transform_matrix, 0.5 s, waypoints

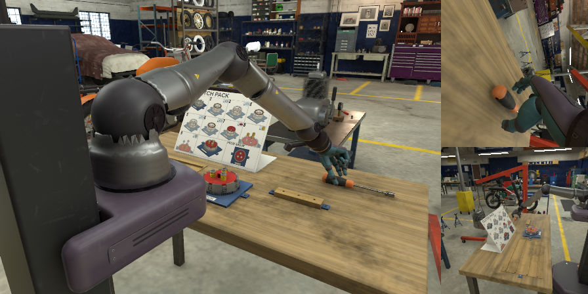R 780 -136 29, 4 -49 -87, 100 8 0, 72, tips 15 3 124, 24 91 125, 6 90 125, -10 40 65, -21 40 59. Base. Camera -222 -419 489, 73 59 -34, 63 -78 0
matrix: -0.067 0.997 0.043 0.780 0.865 0.079 -0.495 -0.136 -0.496 0.004 -0.868 0.029; gripper: 0.072; thumb: 0.015 0.003 0.124; index: 0.024 0.091 0.125; middle: 0.006 0.090 0.125; ring: -0.010 0.040 0.065; little: -0.021 0.040 0.059
base: 0.000 0.000 0.000

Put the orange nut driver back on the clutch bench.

matrix: -0.038 0.978 0.206 0.746 0.939 0.105 -0.328 -0.132 -0.343 0.181 -0.922 0.107; gripper: 0.073; thumb: 0.015 0.002 0.124; middle: 0.006 0.091 0.125; little: -0.021 0.039 0.060
